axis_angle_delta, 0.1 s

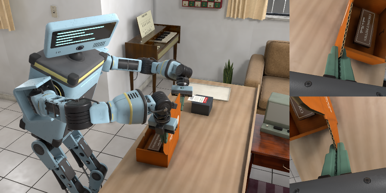R 600 -187 191, 3 21 -98, 100 -10 1, 2. L 597 140 163, 9 -69 -72, -99 -12 -1, 2. Base. Camera 858 -1157 935, -29 83 -47, 95 32 -2

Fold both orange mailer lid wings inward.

right position: -1.0 0.2 0.0; rotation: 0.00 0.00 -1.00 9.5; gripper: 0.3
left position: -1.1 -0.1 0.0; rotation: 0.00 0.00 1.00 9.5; gripper: 0.3
base: 0.0 0.0 0.0
